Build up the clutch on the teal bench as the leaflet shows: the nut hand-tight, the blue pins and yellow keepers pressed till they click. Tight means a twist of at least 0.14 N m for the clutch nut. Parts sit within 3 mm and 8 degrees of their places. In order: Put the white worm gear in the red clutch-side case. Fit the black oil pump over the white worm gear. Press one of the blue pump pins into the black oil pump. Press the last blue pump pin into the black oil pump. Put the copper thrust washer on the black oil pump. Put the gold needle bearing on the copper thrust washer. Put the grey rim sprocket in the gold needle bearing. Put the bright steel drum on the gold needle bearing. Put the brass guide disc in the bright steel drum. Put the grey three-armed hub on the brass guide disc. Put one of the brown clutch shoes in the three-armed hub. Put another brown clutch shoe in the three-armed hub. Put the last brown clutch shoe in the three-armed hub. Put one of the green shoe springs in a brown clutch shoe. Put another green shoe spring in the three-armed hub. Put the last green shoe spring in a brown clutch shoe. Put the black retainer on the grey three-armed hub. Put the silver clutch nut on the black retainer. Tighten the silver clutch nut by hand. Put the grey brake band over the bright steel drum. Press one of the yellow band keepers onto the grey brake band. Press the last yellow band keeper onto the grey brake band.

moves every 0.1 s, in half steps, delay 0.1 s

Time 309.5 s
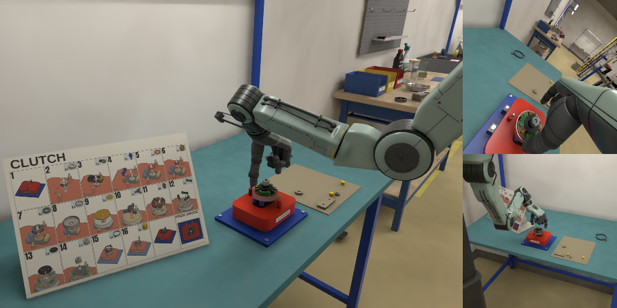C523 R529610479500600500569500572061t521502649i519611650m508552589r487548580e584562412

B546500500
Rt498500500 B551500501
B555500501
B556500500
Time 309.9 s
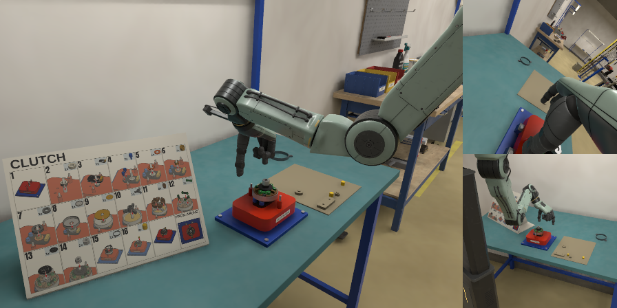C523 R518611500500600500569500572064t520500649i519613650m508552589r487548580e572562435

B553500500
B549500500
B544500500
B535500500
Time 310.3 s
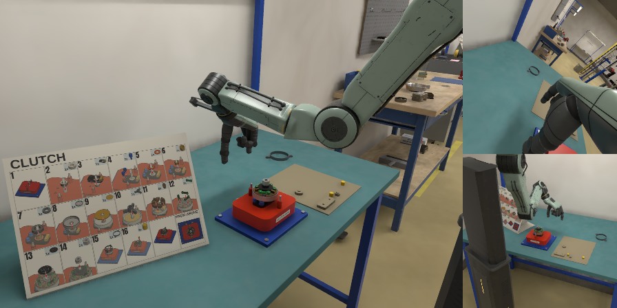C523 R507611520500600500569500572063t520500649i519613650m508552589r487548580e562562455

B525500501
B514500500
hold
hold
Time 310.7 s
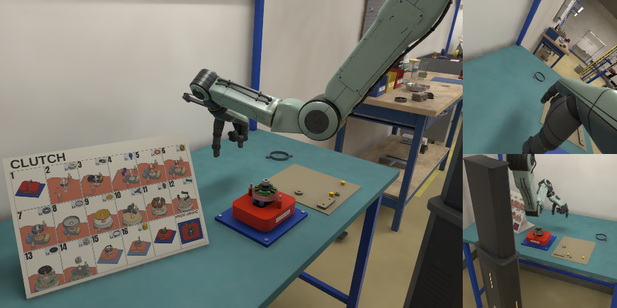C523 R502611529500600500569500572063t520500649i519613650m508552589r487548580e559562461

hold
hold
hold
R512506516501494502500
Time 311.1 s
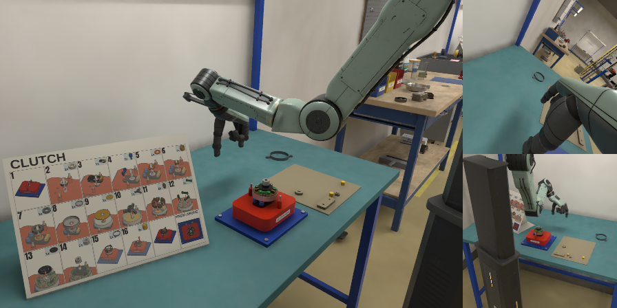C523 R503611528500600500569500572063t520500649i519613650m508552589r487548580e559562461

R527510532503486503500
R546518550504478505500
R561524568505470506500
R569528578505466509500
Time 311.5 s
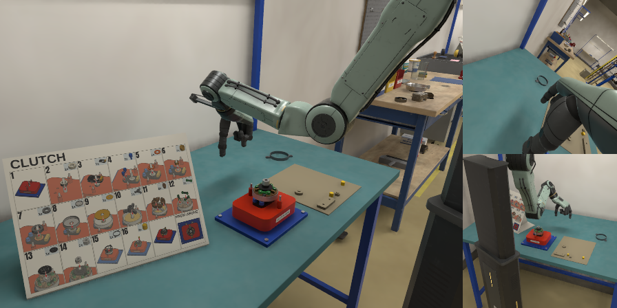C523 R510614537498600501559500581064t519500649i519613650m508552589r487548580e569567460

R569528580505466509500
R569528580507466508500
R569528580508466509500
R570528582506466510500
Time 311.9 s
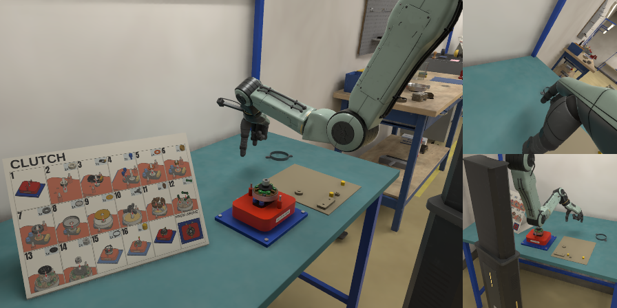C523 R524621555491600502535501593064t519500649i519613650m508552589r487548580e582570460

R570528582503466510500
R569528583503466510500
R569528583503466510500
R566526577503468510500
